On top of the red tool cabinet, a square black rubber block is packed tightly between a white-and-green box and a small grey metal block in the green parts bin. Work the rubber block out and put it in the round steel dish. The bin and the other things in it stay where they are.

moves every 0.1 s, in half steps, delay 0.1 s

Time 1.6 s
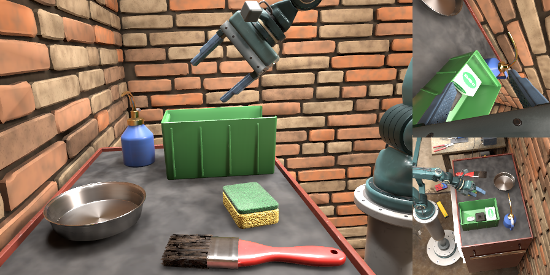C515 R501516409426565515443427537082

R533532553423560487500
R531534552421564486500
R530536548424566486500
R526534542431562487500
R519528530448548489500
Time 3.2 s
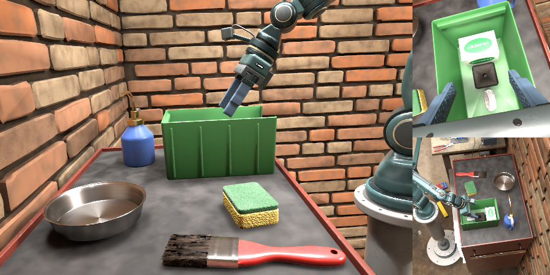C515 R507536425444583497495500600082

R469590499
R472586499
R479576500
R487560499
R494544500500500500460
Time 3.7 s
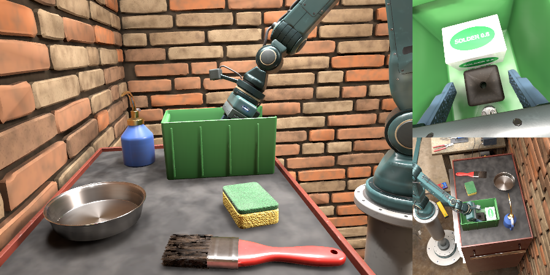C515 R501557425444583497495500600082

R499524499500500500460
R500512500500500500460
R500504500500500500460
R500504500500500500490
R500502500500500500490
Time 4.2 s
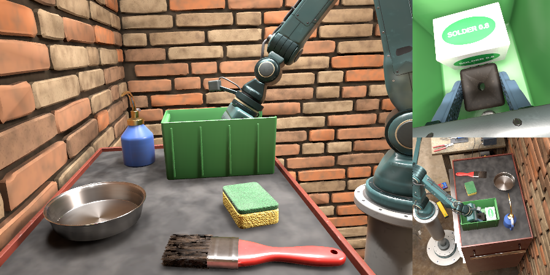C515 R501560425444583497495500600055

R500502500500500500490
R500502500500500500490
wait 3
R503480500
R503454500
R503418500
R503396500
R501382496
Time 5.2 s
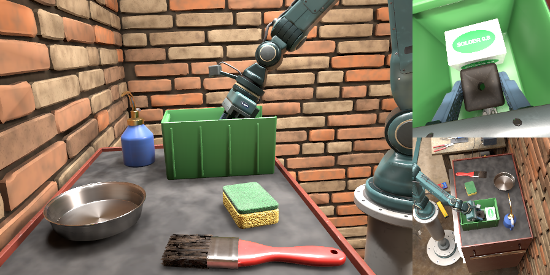C515 R502549424444583497495500600055

R495382488
R474404463
R453428436
R436458416
R430480408
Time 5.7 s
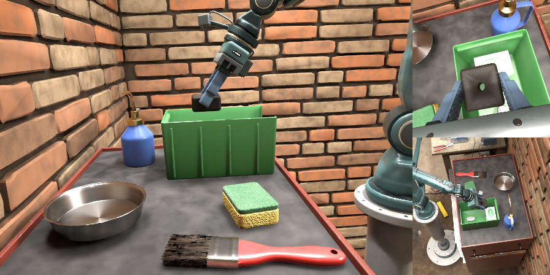C515 R494524413444583497495500600055

R425496406
R422498404
R425500406
R425500406
R427504405
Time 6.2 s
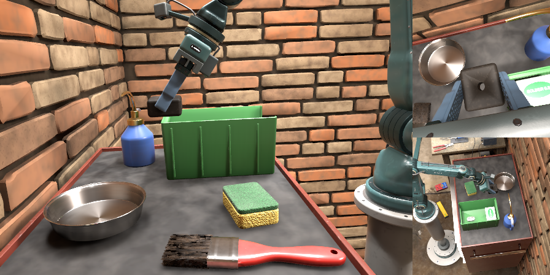C515 R475524389444583497495500600055

R427510408
R427522408
R432536415
R442558424
R456576442
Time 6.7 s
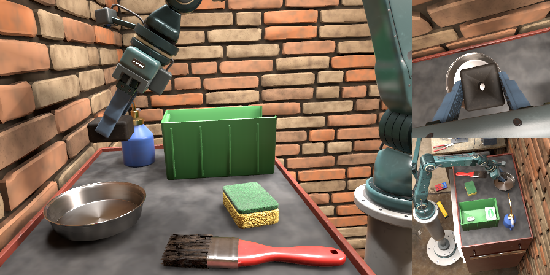C515 R459529369444583497495500600055

R474574466
R488560484
R497530497
hold
hold
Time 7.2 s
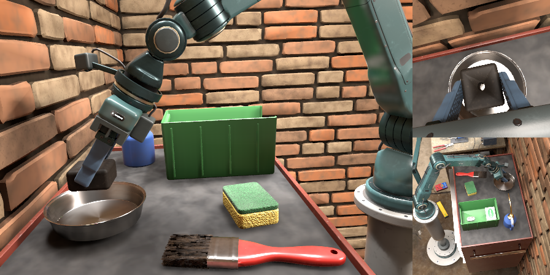C515 R454544362444583497495500600055

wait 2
R500518500
R500538500
R500556500
R500558500
R501550501
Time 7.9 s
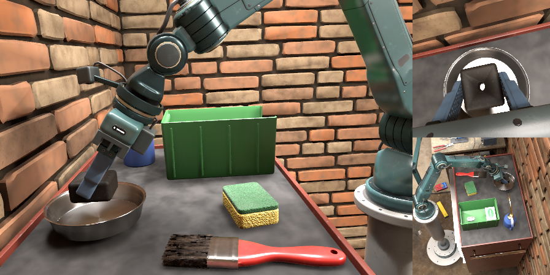C515 R454551362444583497495500600055

R501532501
R500516500
R500504500
hold
hold
R500502500500500500519
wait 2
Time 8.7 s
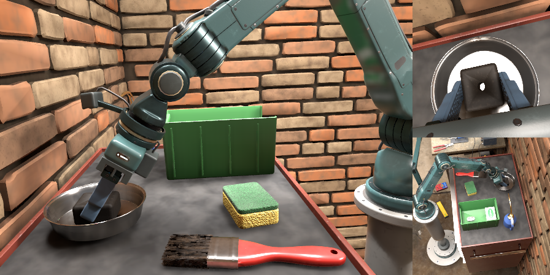C515 R454557362444583497495500600055

hold
hold
hold
R500490500
R503472500
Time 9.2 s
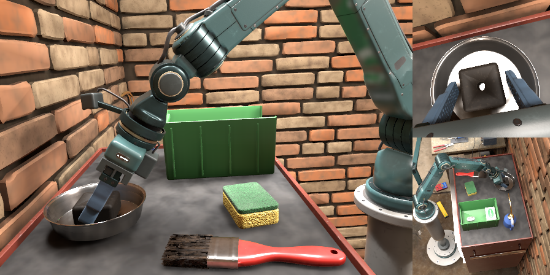C515 R454558362444583497495500600074

R508444500500500500512
R516420501
R523406502
R531408501
R534418501
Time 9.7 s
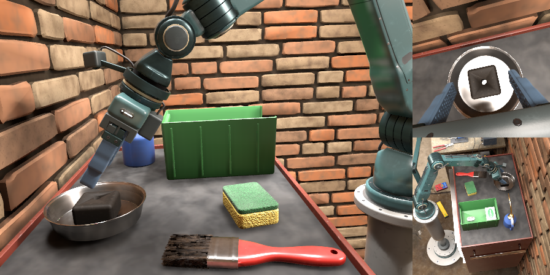C515 R458540363444583497495500600086

R528440501
R518464500
R507486501
hold
hold
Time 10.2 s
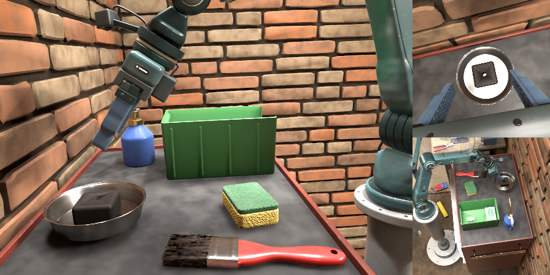C515 R463529363444583497495500600086

R500500500
hold
hold
hold
hold
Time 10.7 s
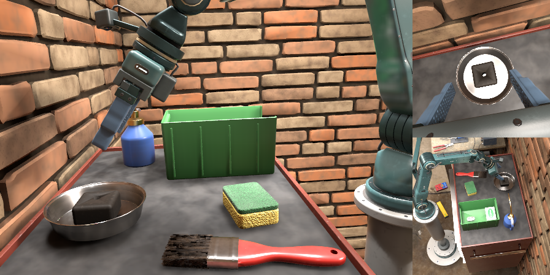C515 R463529363444583497495500600086

hold
hold
hold
hold
hold
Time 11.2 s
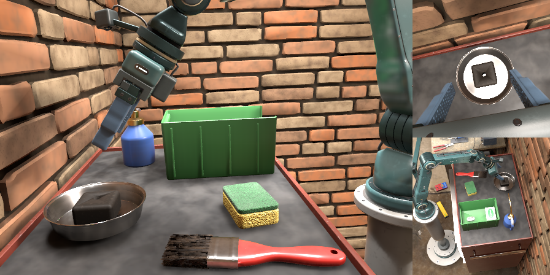C515 R463529363444583497495500600086

done
